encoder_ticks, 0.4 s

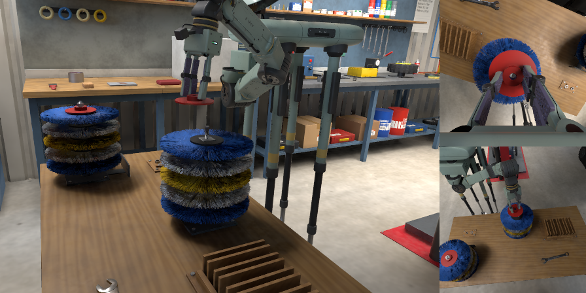R joints -94 111 64 64 82 111 -4, 543 500 365, 16 8 -98, 45 -89 0, 39. Torso joints 611. Base. Camera 773 1347 502, -32 -90 -31, -95 32 4
982,3310,2773,2775,2978,3315,2002,39,611,0,0,2048

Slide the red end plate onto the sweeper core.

892,3264,2801,2875,2937,3267,2129,29,610,0,0,2048
